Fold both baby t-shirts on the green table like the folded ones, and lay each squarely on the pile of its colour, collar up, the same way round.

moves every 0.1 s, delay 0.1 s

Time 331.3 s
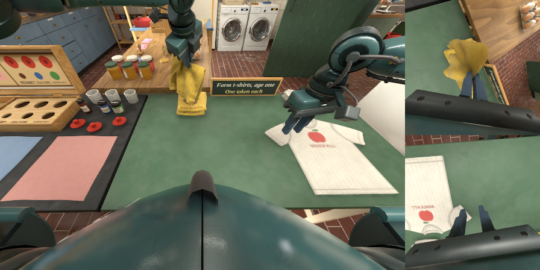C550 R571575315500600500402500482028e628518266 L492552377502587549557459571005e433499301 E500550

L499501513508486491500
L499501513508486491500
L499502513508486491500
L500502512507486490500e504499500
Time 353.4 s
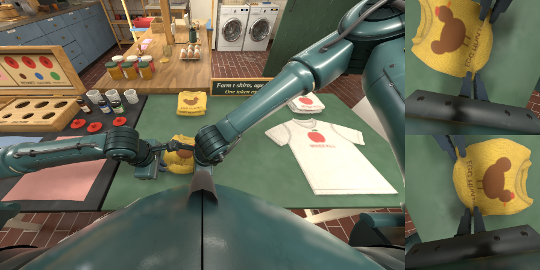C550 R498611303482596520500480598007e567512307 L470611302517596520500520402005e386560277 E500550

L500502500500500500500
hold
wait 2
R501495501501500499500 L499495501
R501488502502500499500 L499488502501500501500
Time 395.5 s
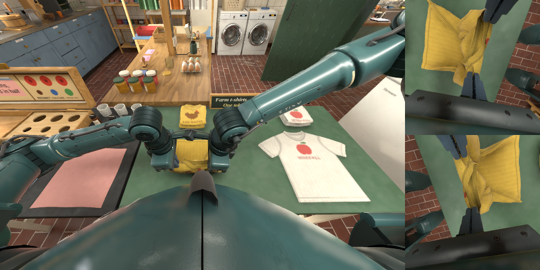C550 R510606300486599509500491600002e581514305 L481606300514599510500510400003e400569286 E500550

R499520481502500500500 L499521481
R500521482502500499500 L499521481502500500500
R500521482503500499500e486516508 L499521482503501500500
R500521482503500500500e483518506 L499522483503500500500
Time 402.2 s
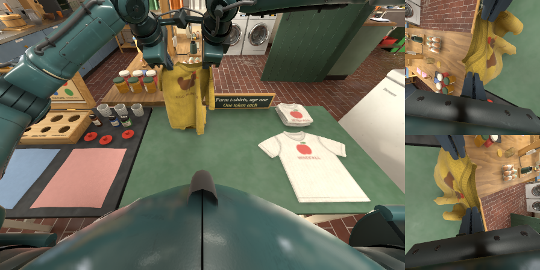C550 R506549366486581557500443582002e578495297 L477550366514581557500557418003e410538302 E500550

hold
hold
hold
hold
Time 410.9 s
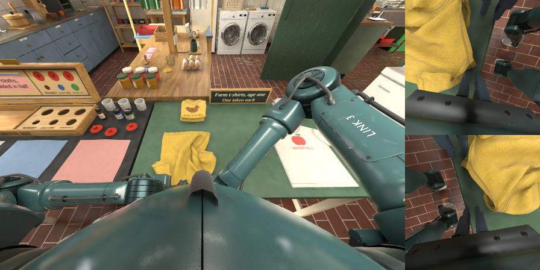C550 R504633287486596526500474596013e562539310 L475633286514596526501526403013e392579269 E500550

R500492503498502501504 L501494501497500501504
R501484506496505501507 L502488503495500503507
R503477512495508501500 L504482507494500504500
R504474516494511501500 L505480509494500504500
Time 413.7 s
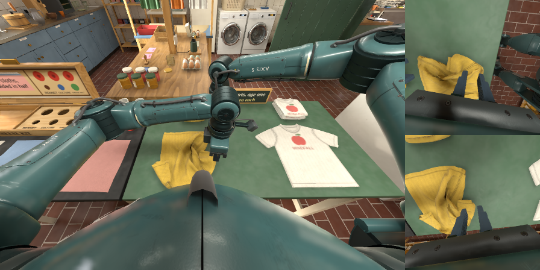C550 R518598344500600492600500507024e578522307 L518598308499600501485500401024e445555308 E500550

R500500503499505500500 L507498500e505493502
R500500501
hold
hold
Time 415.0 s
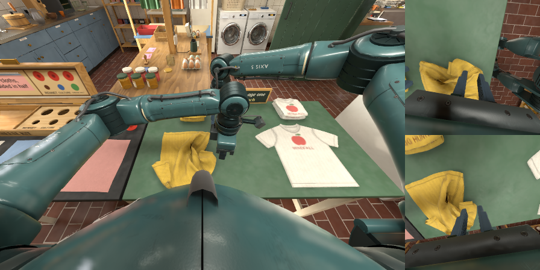C550 R518597345500600491600500501024e578522308 L521597308500600500484500401024e446553309 E500550

B520513502
B532521502
B536524502
B532521502
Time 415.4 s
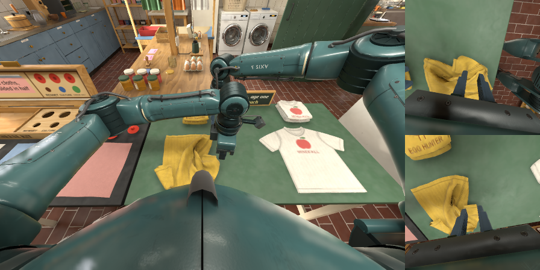C550 R518598345500600491600500501024e576522309 L521597308500600500484500401024e444553311 E500550

B520513502
R501499498
hold
hold
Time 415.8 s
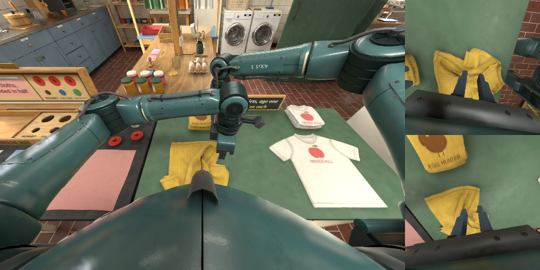C550 R518598345500600491600500501024e578522307 L521597308500600500484500401024e446553308 E500550

hold
hold
hold
hold
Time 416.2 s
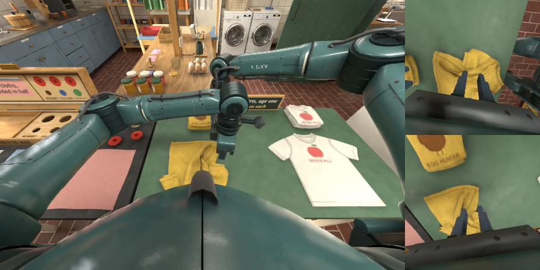C550 R518598345500600491600500501024e578522307 L521597308500600500484500401024e446553309 E500550

R500502500 L500502500
R500507500e500507500 L500507500e500507500
R500515500e500516500 L500515500e500516500
R500523500e500522500 L500523500e500522500
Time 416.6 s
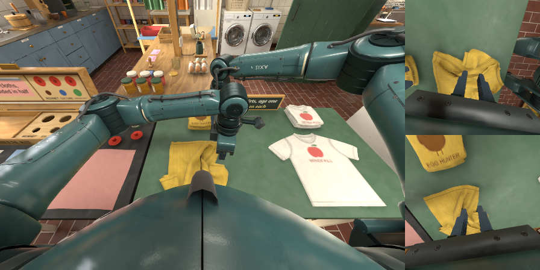C550 R518598345500600491600500501024e578524308 L521598308500600500484500401024e446555309 E500550

R500527500e499525501 L500527500e500524499
R500524500e499522500 L500524500e500522499
R500521500e500520500 L500521500e500521500
R500519500e500520500 L500520500e500520500
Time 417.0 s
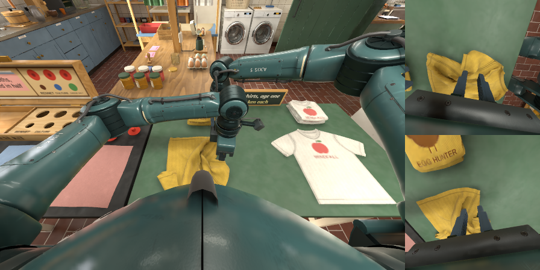C550 R518600345500600491600500501024e577524308 L521599308500600500484500401024e446556308 E500550

R500519500e500519500 L500518500e500519500
R500519500e500519500 L500518500e500518500
R500515500e500517500 L500515500e500517501
R500508500e501512499 L500509500e500512501
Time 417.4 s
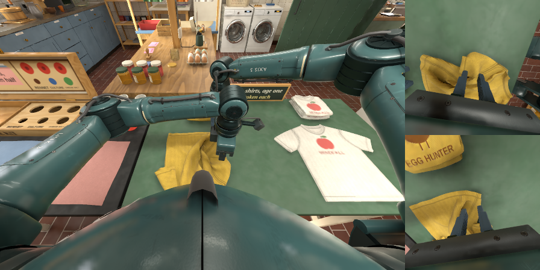C550 R518600345500600491600500501024e578524308 L521599308500600500484500401024e446555309 E500550

hold
L500499500
L500500500
hold
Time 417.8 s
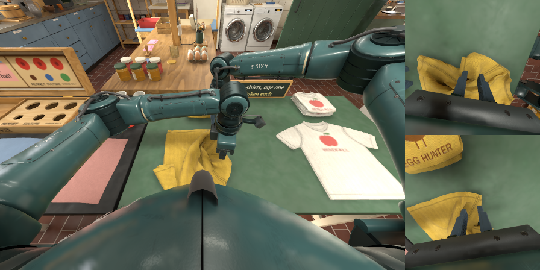C550 R518597345500600491600500501024e578522307 L521597308500600500484500401024e446553309 E500550

hold
R501502500500502500500 L501502501
R502505500499506500500 L501505502
R504508499498510500500 L502509504
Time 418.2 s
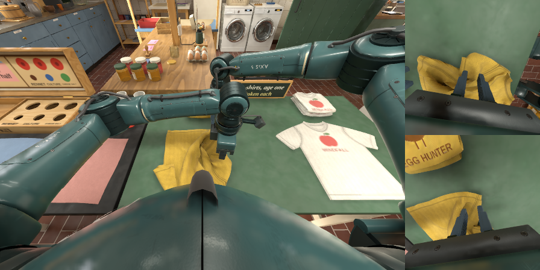C550 R518598345500600491600500498024e578523307 L521598309500600500484500401024e446554309 E500550

R505511499497513500500 L502511505
R504512499497514501500 L502512505
R504513499498515501500 L502513504
R504516498498512500500 L502517504
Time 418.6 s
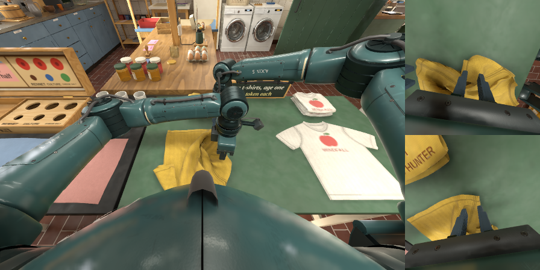C550 R520603344497599487598500479024e580526307 L522603311500600500484500401024e447556308 E500550

R504519497499509500500 L502521505
R503518497500507500500 L501519505
R502514498500505500500 L501514503
R500508499 L500508501
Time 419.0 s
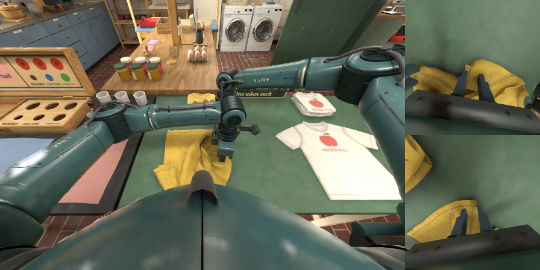C550 R522610343495599487594500467024e581529307 L523610312500600500484500401024e447559307 E500550

hold
hold
L500500500
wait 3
R500502500 L500502500
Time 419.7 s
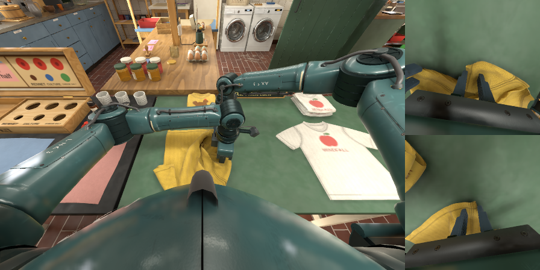C550 R522611343495599487594500466024e581530308 L523612312500600500484500401024e447560307 E500550

R500503500 L500503500
R500504499 L500504500
R500503499 L500503500
R500504499 L500503500
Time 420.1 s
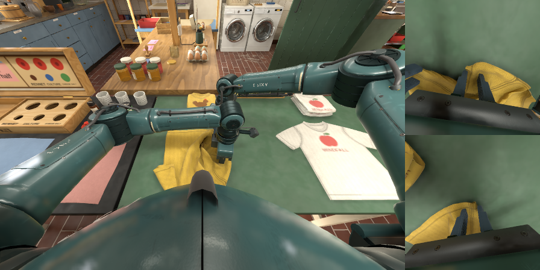C550 R521613343495599487594500466024e581530308 L523613313500600500484500401024e447560307 E500550

R500504500 L500504500
R500504500 L500504500
R500503500
R500503500
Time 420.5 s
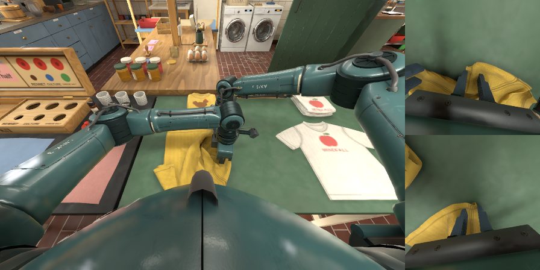C550 R521614343495599487594500466023e580531308 L523613313501600500484500401024e447560307 E500550

R500504500
hold
R500504500500501500496 L500503500500500501496
R499503500 L499503499
R499503500500500499495 L499503498500500500494
hold
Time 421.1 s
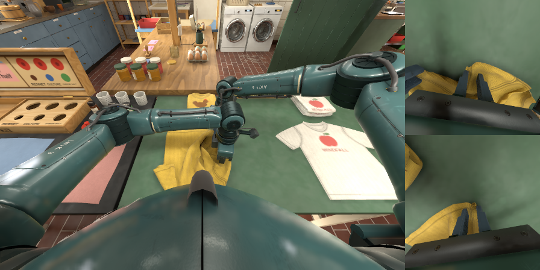C550 R521614343495599487594501465016e580531308 L523613312500600500484500401016e447560307 E500550

R499504500499500500496 L499503499499500500496
R499503500 L499503498
R499503500499500500497 L499503498500500501497
R498504501 L499504498
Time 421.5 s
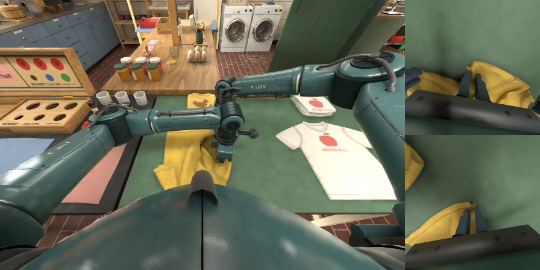C550 R520614343495599487594500465008e579531308 L522613312500600500484500401009e447561307 E500550

R498503501500500499497 L499504498500500500497
L499503497
R499504500
hold
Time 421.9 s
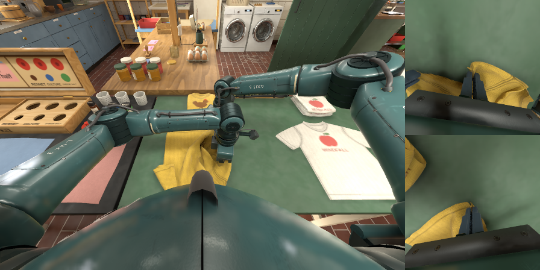C550 R520614343496599487594500465002e579531308 L522613311501600500484501401005e447561307 E500550

L499504499
R499503500 L499504499499500501490
hold
hold
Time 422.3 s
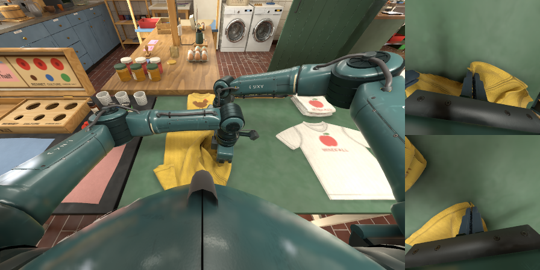C550 R520614343496599487594500465002e578531308 L522613311500600500484500401004e447561307 E500550

L500503499
R500504500
hold
R500503500
hold
L499504500
hold
hold
R500504500 L500503500
hold
hold
R500503500 L499504500
hold
hold
L500503500
hold
R500504500
L499504500
R500503500
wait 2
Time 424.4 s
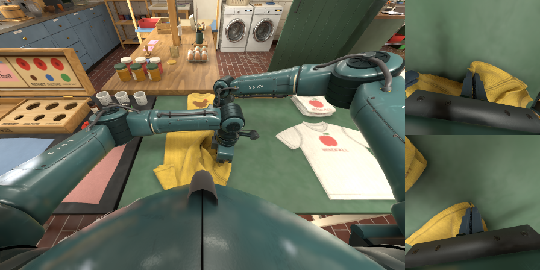C550 R520614344496599487594500465002e578531309 L522613311500600500484500401004e447561307 E500550

R500504500 L499503500
hold
R500503500 L500504500
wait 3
R500504500
L499503500
hold
R500503500
L500504500
hold
L499504500500500500500
R500504500
hold
L500503500
R500503500
L499504500
hold
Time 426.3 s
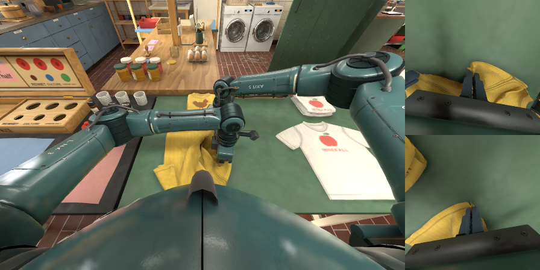C550 R520614344496599487594500465002e578531309 L522613311500600500484500401004e447561307 E500550

hold
R500504500 L500503500
hold
hold
L499504500
R500503500
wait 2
R500498500500498500500 L500499499499501500500
R499492501501496500500 L500493498499503500500
R498484502502494500500 L500485495500505500500
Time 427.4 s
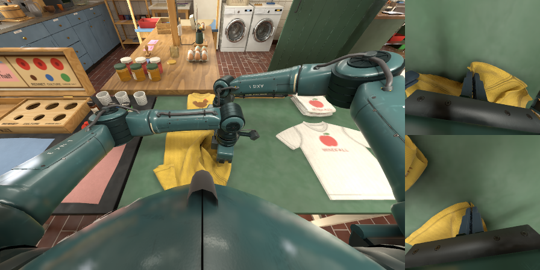C550 R519613343496599488595500468002e578530308 L522612310500600499482500402004e447560307 E500550

R497478503503493499500 L501478493500506500500
R496477504503493499500 L501476491500509499500
R495478506502493499500 L502478490500512497500
R494479506502493500500 L502479489501512496500
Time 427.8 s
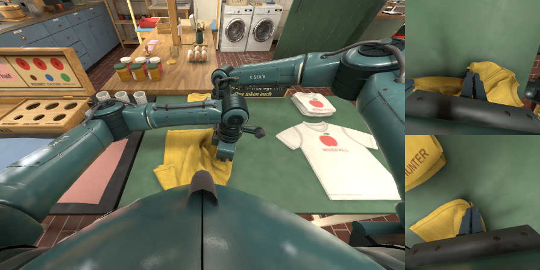C550 R518603345498600491598500478002e577525308 L523603307502600500469501405004e447556308 E500550

R493479506502493500500 L504478489501512496500
R494480506502493499500 L504478488500512497500
R495480507502493499500 L504477489500512497500
R495479507502493500500 L504477490501513497500
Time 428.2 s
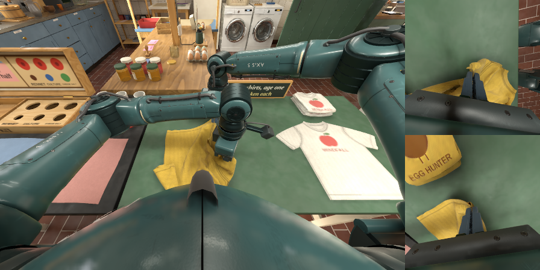C550 R515594348500600494599499488002e575521308 L524593302507600500453504412004e446553309 E500550

R496479506503494500500 L504477491501514497500
R497479505503495500500 L504477493501515497500
R498481504503495500500 L504479494501515497500
R499485504503496500500 L504483496501512497500
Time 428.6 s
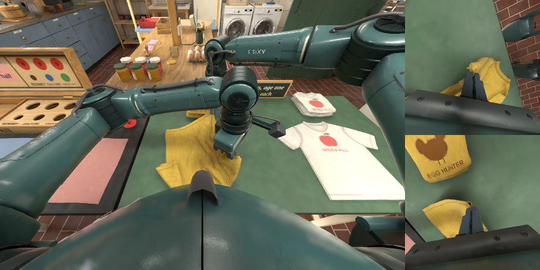C550 R514585350500600498600500496002e574517307 L526583298512599500435508424004e447548310 E500550

R500490503502497500500 L503488498501509498500
R500495502501498500500 L502494499
hold
L500500500
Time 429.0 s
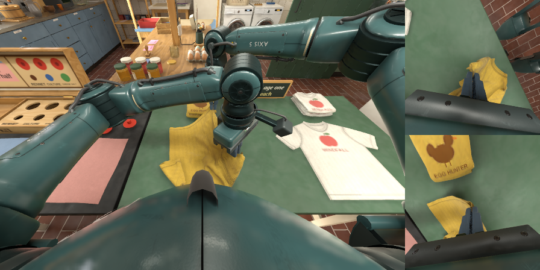C550 R514583351500600500600500500002e574516307 L526580298513599500430509429004e448547310 E500550

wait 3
R503502500 L502503501500501499500
R507505501 L505505502500502499500
R511508503 L509508502500502498500
R514510503 L512510502501503498500
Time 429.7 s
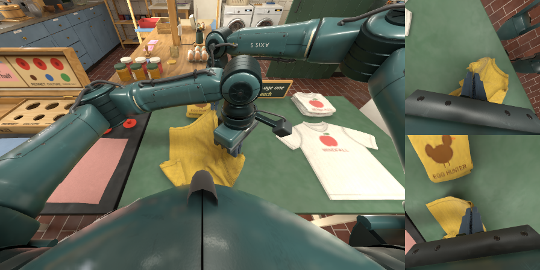C550 R516584352500600500600500500002e576517307 L528581298515599500429510430004e448548310 E500550

R515511503 L513511503501503498500
R515512503 L513511503501503497500
R515513504 L512512503501503497500
R515513504 L512514502500503497500
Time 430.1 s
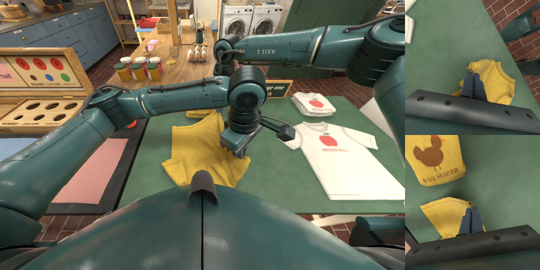C550 R522589353500600500600500500002e580519306 L533586300518598500426514434004e451551309 E500550

R513513503 L512515502500503498500
R513514502 L512515503501503498500
R512514502 L512514503501503498500
R511514503 L511515502501503498500
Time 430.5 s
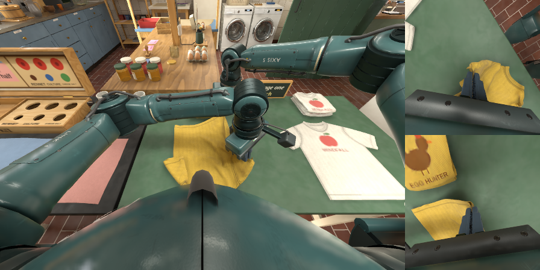C550 R528595354500600500600500500002e584522306 L538592301521598500424516437004e454554308 E500550

R510515502 L511515502
R510516502 L511516503501502499500
R510515502 L511517502501503499500
R510515502e504504499 L510516501501503499500
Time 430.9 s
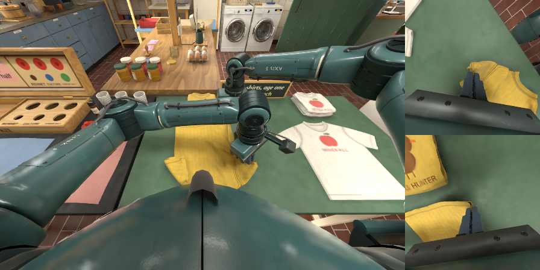C550 R532601355500600500600500500002e586526306 L543599301523597500422518440004e457557307 E500550

R510515501 L509516501
R509514501 L509516501
R508512501 L508514501500500499500
R506508501 L505510500
